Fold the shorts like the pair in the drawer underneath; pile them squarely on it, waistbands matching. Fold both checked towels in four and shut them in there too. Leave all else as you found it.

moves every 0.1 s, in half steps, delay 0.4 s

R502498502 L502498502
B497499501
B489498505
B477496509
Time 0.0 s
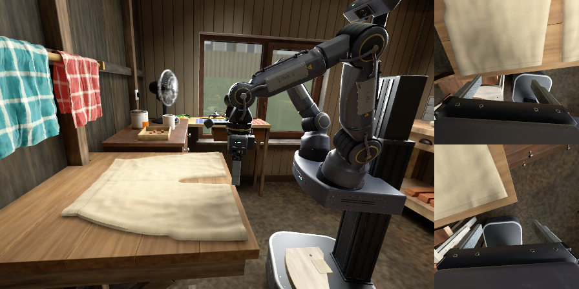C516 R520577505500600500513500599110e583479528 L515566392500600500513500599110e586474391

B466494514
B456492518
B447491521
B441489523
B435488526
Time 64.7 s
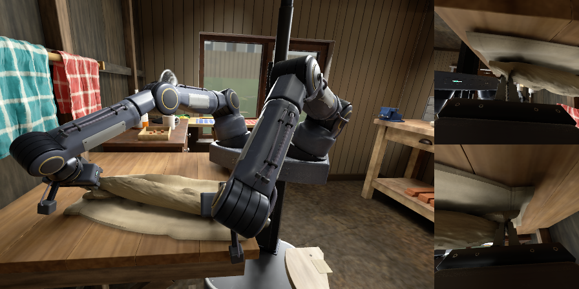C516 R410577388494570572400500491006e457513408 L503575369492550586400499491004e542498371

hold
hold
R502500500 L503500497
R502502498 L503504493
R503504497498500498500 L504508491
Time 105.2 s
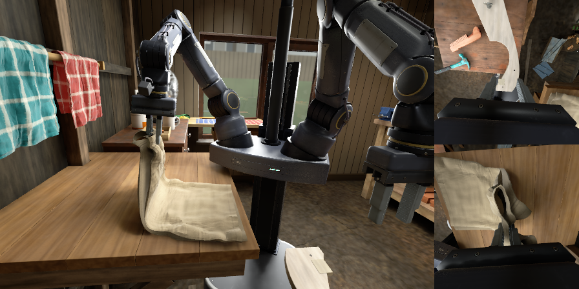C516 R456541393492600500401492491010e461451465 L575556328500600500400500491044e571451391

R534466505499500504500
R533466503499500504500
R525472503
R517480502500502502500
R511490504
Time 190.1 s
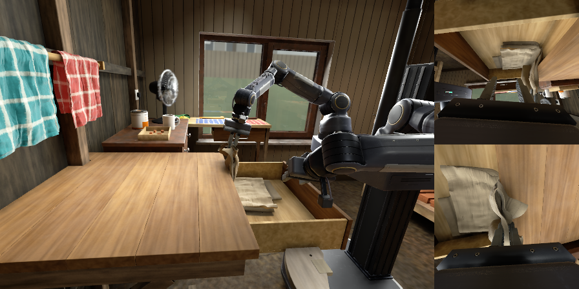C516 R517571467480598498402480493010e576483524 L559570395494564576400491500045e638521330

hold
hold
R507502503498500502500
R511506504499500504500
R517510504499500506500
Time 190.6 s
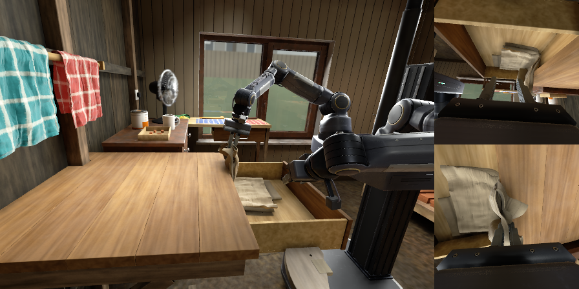C516 R517571467480598498402480493010e576483524 L559570394494564576400500492045e638520330

R519512502500500508500
R521514504500500508500
R521514504500500508500
R521514504500500508500
R521516504498500509500
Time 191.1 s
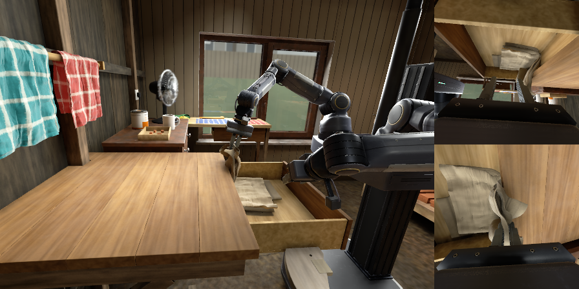C516 R520573467476597498403475493010e577481525 L559570394494564576400499492045e638520330

R519514504498500509500
R521516504500500508500
R521516502500500508500
R521516502500500508500
R519514504500500508500
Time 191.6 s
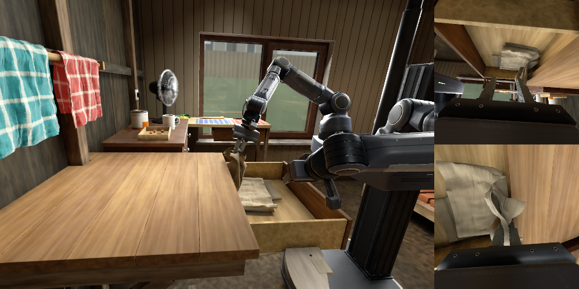C516 R525577468468595497406468493010e579478525 L559570394494564576400499492045e638520330

R519514504498500509500
R519516504498500509500
R521516504500500508500
R521516504500500508500
R519516504500500508500
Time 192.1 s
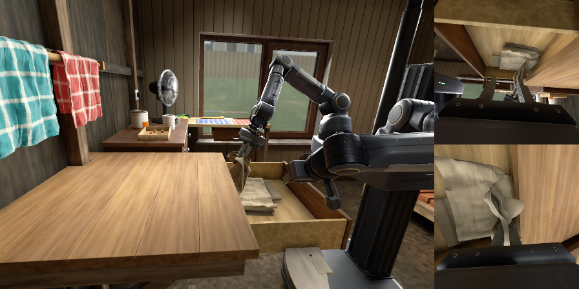C516 R530582468460592496409460493010e580476522 L559570394494564576400499492045e638520330

R519518504500500508500
R519516504500500508500
R519516504500500508500
R519516504500500508500
R519518504498500509500
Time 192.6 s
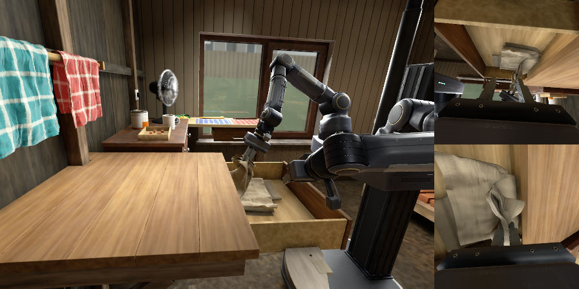C516 R535587468453588496412453493010e579475519 L559570394494564576400499492045e638520330

R519518504498500509500
R521518504500500508500
R519516502500500510500
R519516502500500508500
R517518504500500508500
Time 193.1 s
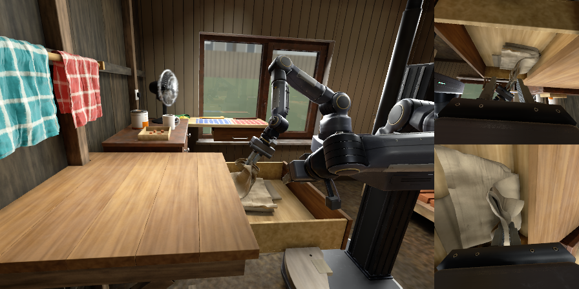C516 R540592469447584495416446494010e577479518 L559570394494564576400499492045e638520330

R517518504500500508500
R519518504498500509500
R519518504498500509500
R517518504500500508500
R517518502500500508500
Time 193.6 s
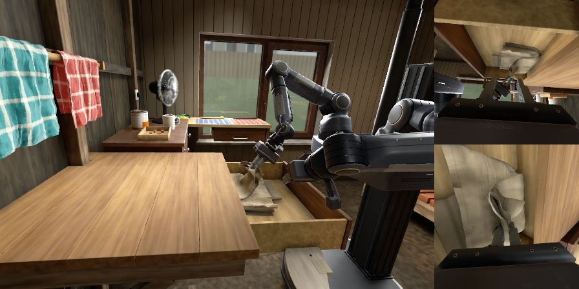C516 R543596469441580495420440493010e574485517 L559570394494564576400499492045e638520330

R517518502500500508500
R515514503499500506500
R511508502499500504500
R507504503
hold
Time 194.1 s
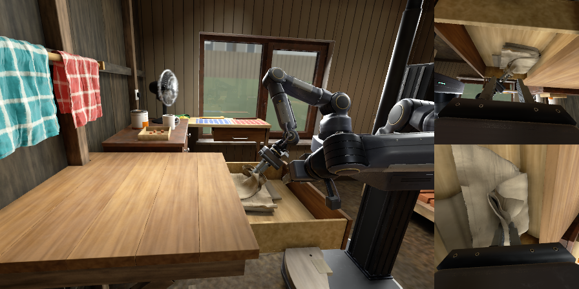C516 R548601470435576495425435494010e570494516 L559570394494564576400499492045e638520330

hold
hold
hold
hold
hold
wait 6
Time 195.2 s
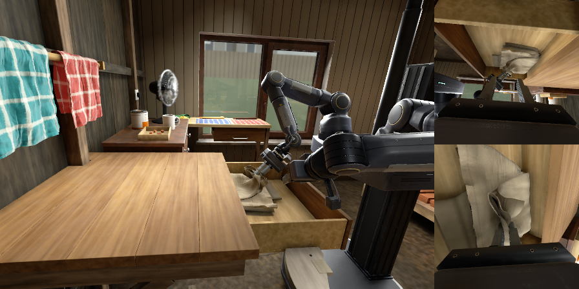C516 R549603470433574494426433494010e570496515 L559570394494564576400499492045e638520330

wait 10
R504500501500500502500
R509504502
R513508503499500504500
R515510505499500504500
R517512504499500506500
R517512502
R517512502499500504500
R515510503499500506500
R517512504
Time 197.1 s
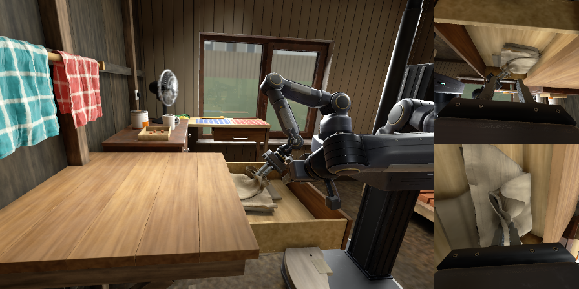C516 R552605470431572494428431494010e568500514 L559570394494564576400499492045e638520330

R517512504501500504500
R517512504499500504500
R517510504499500506500
R513508503
R509506502
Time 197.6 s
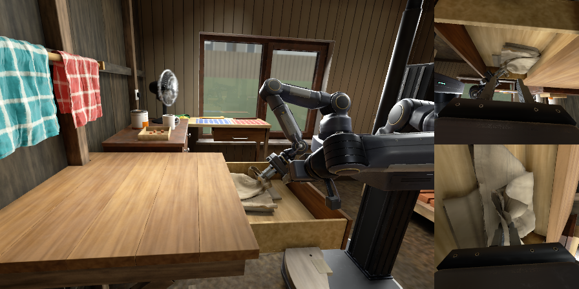C516 R556609471428569494431428494010e567507511 L559570394494564576400499492045e638520330

hold
hold
R502498502
hold
hold
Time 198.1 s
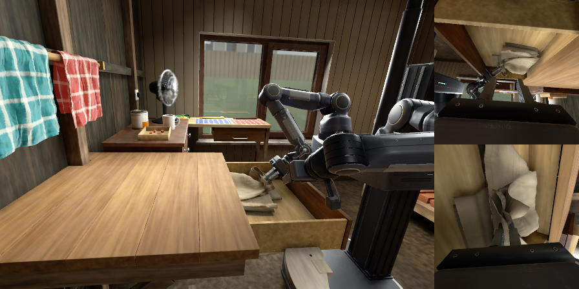C516 R559611471426567494433426494010e566511510 L559570394494564576400499492045e638520330

R500496502500502498509
R496492501499502496515
R494490501501500494500
R493488504500500492531
R493488504500500490500
R493490504502500489526
R495494503501500487500
R497494505501500484509
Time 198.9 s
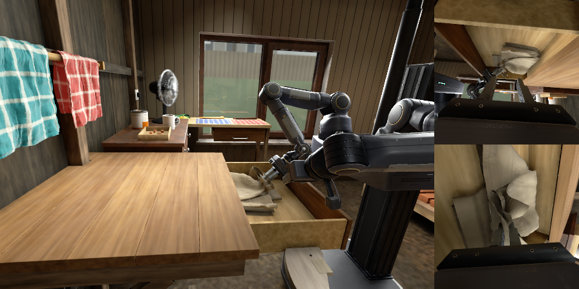C516 R558610471428570495431428494019e567507511 L559570394494564576400499492045e638520330

R499494506500500480500
R499496506502500479510
R499498506502500479500
R499498506502500481504
R500498508501500484500
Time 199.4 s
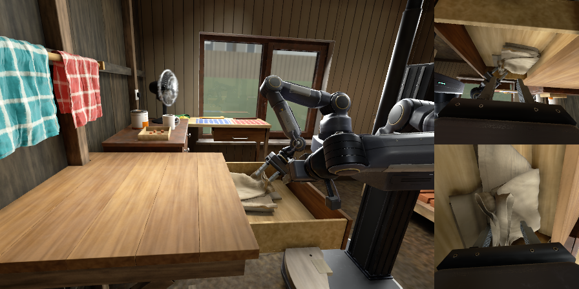C516 R556608472439579495421439494062e569499516 L559570394494564576400499492045e638520330

R501500506501500487500
hold
hold
hold
hold
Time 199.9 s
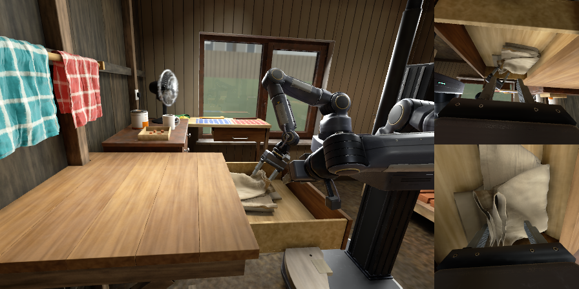C516 R555607473452587496413452493076e571492518 L559570394494564576400499492045e638520330

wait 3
R504498507498500502497
R505500513499500504500
R504502520499500506495
R505502521500500508495
R505502523500500508500
R505502521498500509497
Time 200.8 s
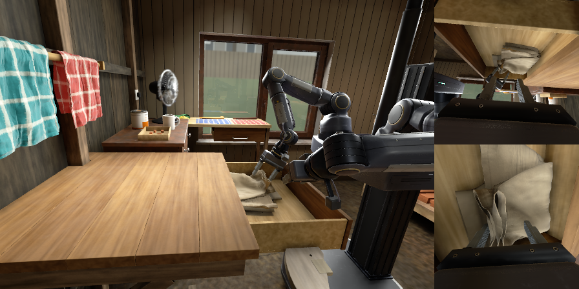C516 R556608475451587497413451494071e571492519 L559570394494564576400499492045e638520330

R505504523498500509500
R503504524498500509496
R503504522500500508500
R503504522500500508500
R501504524500500510500
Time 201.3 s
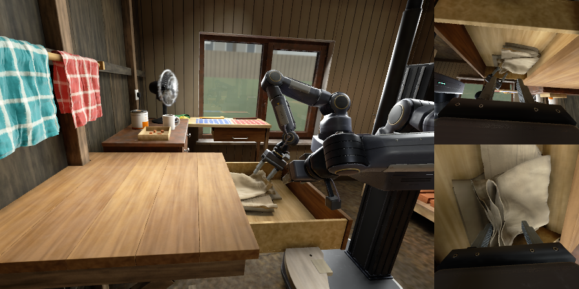C516 R557609480445584496417445494065e571496524 L559570394494564576400499492045e638520330

R501504524500500508496
R503504522500500508500
R501504522500500508500
R501504522500500508500e501522524
R500502518499500506497e503522534
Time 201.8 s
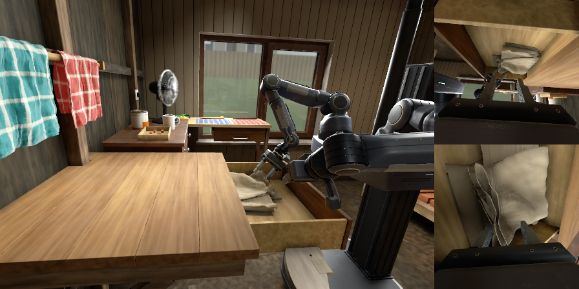C516 R557610486439579495421439494057e570500529 L559570394494564576400499492045e638520330

R501500512499500504500e504520530
R499500506e503512524
Re502508510
hold
hold
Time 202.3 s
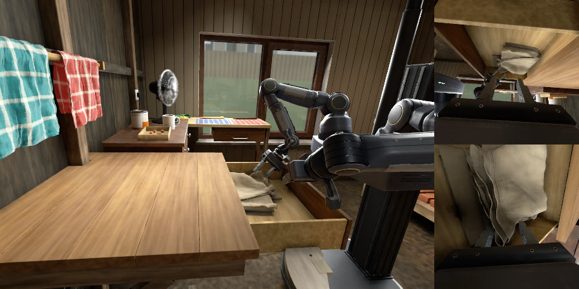C516 R557611490435575495425434495054e571505535 L559570394494564576400499492045e638520330

hold
R502498502500500500460
R502498502500500500460
R502498502500500500460
hold
R500500502500500500460
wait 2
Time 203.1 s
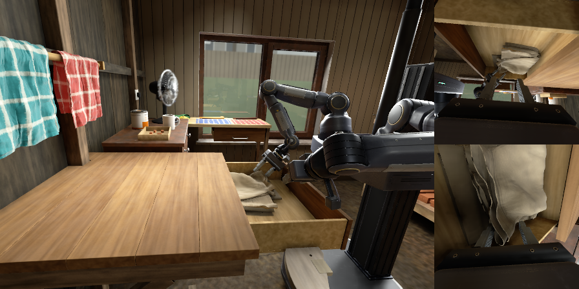C516 R557611491434575495425434494040e571506537 L559570394494564576400499492045e638520330

hold
hold
hold
R505500503500500498500
R509502504499500496500
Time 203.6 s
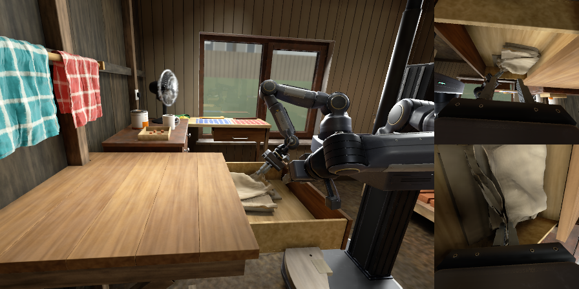C516 R557611491435576495425434494005e571506537 L559570394494564576400499492045e638520330

R512502508501500494500
R514504509502500491500
R516504509502500489500
R516506509500500490500
R517506511500500490500
R517506511500500490500
R516504509502500489500
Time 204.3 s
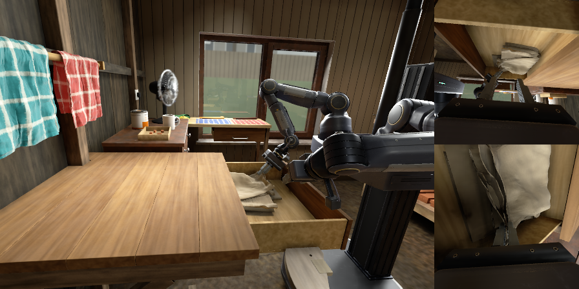C516 R559612492439579496421439494005e571504537 L559570394494564576400499492045e638520330

R516504509502500489500
R512504508500498492500
R510502506501500494500
R505500505
R502500502500500498500
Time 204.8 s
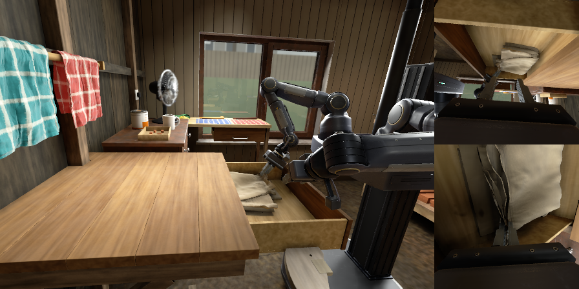C516 R563614494447585496416447494005e572502539 L559570394494564576400499492045e638520330

R502500502
hold
hold
hold
R505502497
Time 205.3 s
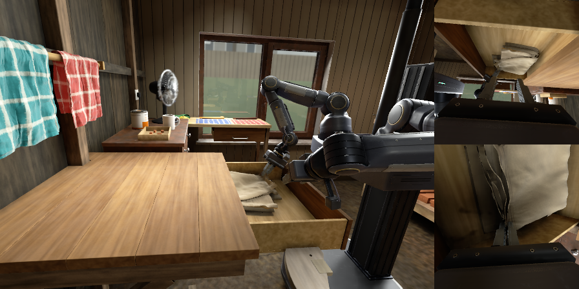C516 R564614495450586496414449494005e573501539 L559570394494564576400499492045e638520330

R507504492
R508504490500498498500
R508504492
R507502494
hold
hold
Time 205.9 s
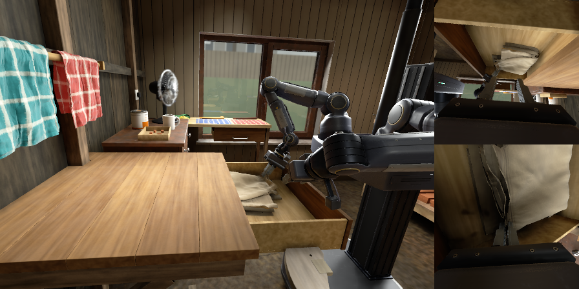C516 R565615493450587496414450493005e572502538 L559570394494564576400499492045e638520330

hold
hold
R500500502500500500521
hold
hold
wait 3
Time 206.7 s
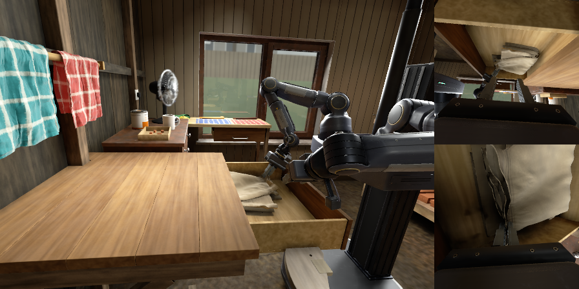C516 R566615493450587496414450493009e572503538 L559570394494564576400499492045e638520330

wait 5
R500498500
hold
hold
hold
R509490502502500498500
R515480503501500496503
R523468501501500494500
R527460500500500492506
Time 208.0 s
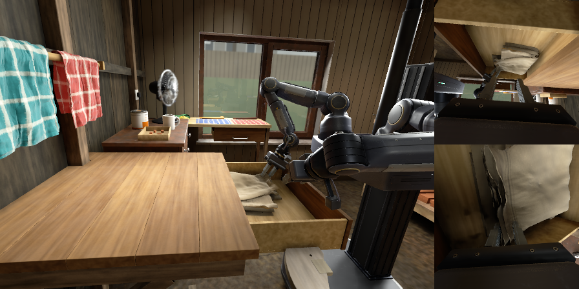C516 R565615493450587496414450493026e572503537 L559570394494564576400499492045e638520330

R529458500499502488500
R529460500501502485510
R528460498502500483500
R529460494502500481514
R529460492502500481500
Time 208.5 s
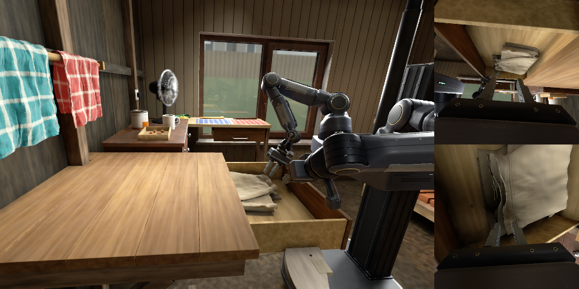C516 R571607493456590497410456493026e575492537 L559570394494564576400499492045e638520330

R530462487502500479504
R532462485502500479500
R529462481502500479504
R528462480502500479500
R528464478500500482500
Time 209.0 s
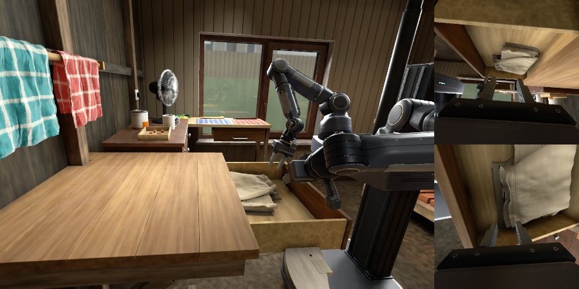C516 R577598491470595498405470493044e582474531 L559570394494564576400499492045e638520330

R525470482501500485500
R518480488500500490500
R511490494501500494500
R504496499499502496503
R502500502
